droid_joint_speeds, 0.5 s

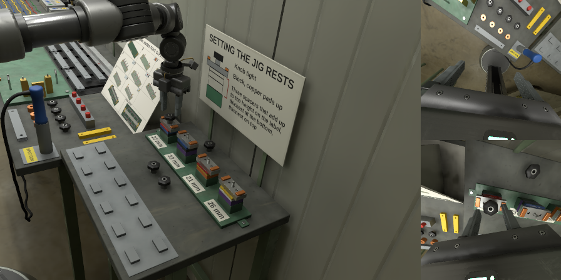R joints 97 22 -116 57 -73 18 121, 657 -310 124, 1 0 -100, 8 -100 0, 45. L joints 127 28 -88 136 -78 36 -157, 353 160 349, 0 0 -100, 0 -100 0, 110. Torso joints 785. Base. Camera -126 -1008 683, 70 48 -53, 61 -79 10

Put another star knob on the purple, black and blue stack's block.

[-0.02, 0.43, 0.06, 0.39, 0.37, -0.49, 0.27, 0.59, -0.01, 0.00, 0.00, 0.00, 0.00, -0.01, 0.00, 0.00, 0.003, 0.000, 0.000, 0.000]
